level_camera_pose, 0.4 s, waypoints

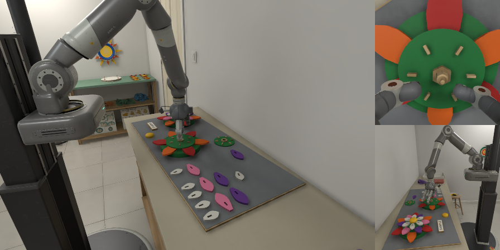R -49 479 986, 1 100 1, 7 -1 100, 44, tips 0 -35 158, 30 124 158, 0 33 161, -30 122 159. Base. Camera 563, -1 39 92, 100 3 0
R488620497501600501507499600044t500500500i500500500m500500500r500500500 B500500500

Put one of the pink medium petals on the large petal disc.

R495616478502600501526498597045t500499500i500501500r500503497
